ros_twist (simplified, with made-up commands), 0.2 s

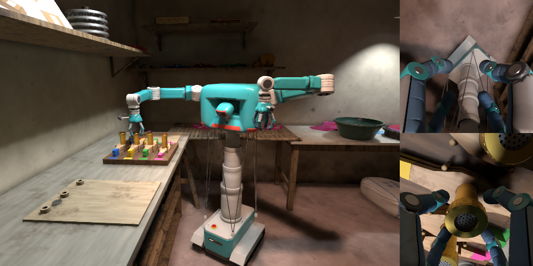R 523 -411 142, 0 0 -100, -99 -13 0, 56, tips 0 -35 123, 35 0 123, 0 34 123, -35 0 123. L 342 332 239, -1 0 -100, 100 -4 -1, 45, tips 0 29 124, 30 0 123, 0 -29 123, -30 0 123. Base. Camera 1441 699 499, -80 -55 -25, -56 83 -1

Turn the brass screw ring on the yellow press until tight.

right_twist: {linear: {x: -0.002, y: -0.002, z: 0.003}, angular: {x: 0.01, y: -0.04, z: 2.02}}
right_gripper: {position: 0.057}
right_thumb: {thumb_x: 0.000, thumb_y: 0.000, thumb_z: 0.000}
right_index: {index_x: 0.000, index_y: 0.000, index_z: 0.000}
right_middle: {middle_x: 0.000, middle_y: 0.000, middle_z: 0.000}
right_ring: {ring_x: 0.000, ring_y: 0.000, ring_z: 0.000}
left_twist: {linear: {x: 0.000, y: 0.000, z: 0.000}, angular: {x: 0.00, y: 0.00, z: 0.00}}
left_gripper: {position: 0.045}
left_thumb: {thumb_x: 0.000, thumb_y: 0.000, thumb_z: 0.000}
left_index: {index_x: 0.000, index_y: 0.000, index_z: 0.000}
left_middle: {middle_x: 0.000, middle_y: 0.000, middle_z: 0.000}
left_ring: {ring_x: 0.000, ring_y: 0.000, ring_z: 0.000}
cmd_vel: {linear: {x: 0.000, y: 0.000}, angular: {z: 0.00}}
